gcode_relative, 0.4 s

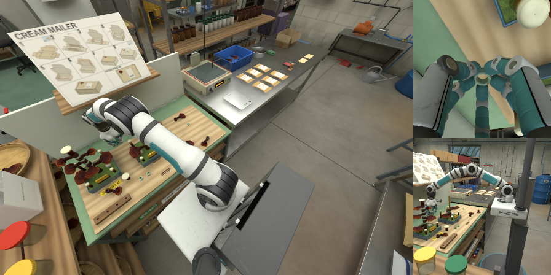R 757 144 116, 13 -1 -99, -6 100 -2, 20, tips 0 -17 146, 17 -5 146, 11 15 145, -11 15 146, -16 -5 146. Base. Camera -8 134 856, 39 -44 -81, -74 -67 0

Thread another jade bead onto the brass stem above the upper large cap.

G91 G1 X-39.8 Y-36.3 Z79.7 A1.0 B6.6 C-16.0 S5.7
